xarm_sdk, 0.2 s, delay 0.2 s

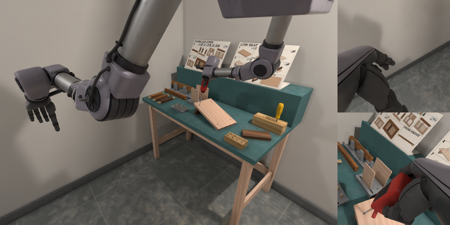R 500 -480 279, 27 -6 -96, 39 -91 16, 36, tips 15 21 124, 23 72 125, 5 72 125, -12 43 56, -28 40 51. L 592 425 334, 0 0 -100, -100 0 0, 96, tips 15 12 123, 26 -105 124, 5 -106 125, -16 -106 122, -40 -102 103. Base. Camera -154 489 669, 65 -60 -47, -70 -72 -4
right.set_servo_cartesian([500.3, -480.2, 279.2, 170.4, -13.0, 25.4])
right.set_gripper_position(317)
right.move_thumb(15.0, 21.3, 124.1)
right.move_index(22.7, 72.1, 125.2)
right.move_middle(5.0, 72.0, 125.2)
right.move_ring(-11.7, 42.6, 55.9)
right.move_little(-27.7, 40.1, 50.9)
left.set_servo_cartesian([592.0, 424.7, 334.5, 180.0, 0.0, -90.0])
left.set_gripper_position(850)
left.move_thumb(15.0, 12.0, 123.1)
left.move_index(25.9, -105.4, 124.4)
left.move_middle(5.0, -106.2, 125.3)
left.move_ring(-16.1, -106.3, 121.7)
left.move_little(-39.7, -102.0, 103.2)
base.move(0.0, 0.0, 0.0)

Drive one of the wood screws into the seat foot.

right.set_servo_cartesian([504.6, -481.6, 267.8, 170.3, -13.1, 25.4])
right.set_gripper_position(186)
right.move_thumb(18.8, 56.2, 111.2)
right.move_index(21.0, 54.4, 120.5)
right.move_middle(5.0, 54.5, 119.0)
right.move_ring(-11.6, 42.6, 55.8)
right.move_little(-27.5, 40.2, 50.9)
left.set_servo_cartesian([592.3, 424.5, 334.6, 180.0, 0.0, -90.0])
base.move(0.0, -0.1, 0.0)
